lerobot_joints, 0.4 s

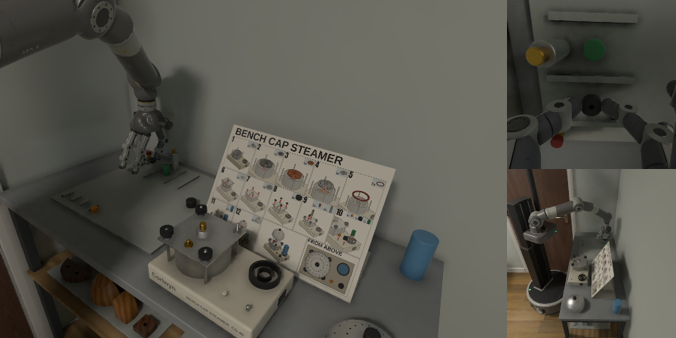R joints -33 68 26 63 -47 64 -161, 547 504 860, 0 0 -100, -91 -43 0, 22, tips 0 -24 176, 30 99 175, 0 22 178, -30 100 174. Torso joints 833. Base. Camera 282 -511 1342, 51 73 -45, 84 -54 7
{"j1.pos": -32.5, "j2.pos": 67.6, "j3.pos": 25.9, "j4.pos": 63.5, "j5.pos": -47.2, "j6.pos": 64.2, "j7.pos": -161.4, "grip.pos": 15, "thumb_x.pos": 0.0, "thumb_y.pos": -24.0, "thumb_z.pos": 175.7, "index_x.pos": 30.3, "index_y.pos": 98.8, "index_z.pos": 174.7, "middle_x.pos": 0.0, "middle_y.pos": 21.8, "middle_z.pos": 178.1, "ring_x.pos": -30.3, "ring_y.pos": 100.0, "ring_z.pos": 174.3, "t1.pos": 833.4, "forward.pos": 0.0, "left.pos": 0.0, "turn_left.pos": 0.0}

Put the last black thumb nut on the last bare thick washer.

{"j1.pos": -32.2, "j2.pos": 66.6, "j3.pos": 26.0, "j4.pos": 64.3, "j5.pos": -47.0, "j6.pos": 64.5, "j7.pos": -161.3, "grip.pos": 5, "thumb_x.pos": 0.0, "thumb_y.pos": -15.1, "thumb_z.pos": 172.8, "index_x.pos": 30.3, "index_y.pos": 94.8, "index_z.pos": 176.4, "middle_x.pos": 0.0, "middle_y.pos": 8.8, "middle_z.pos": 173.1, "ring_x.pos": -30.3, "ring_y.pos": 94.3, "ring_z.pos": 175.9, "t1.pos": 833.5, "forward.pos": 0.0, "left.pos": 0.0, "turn_left.pos": 0.0}
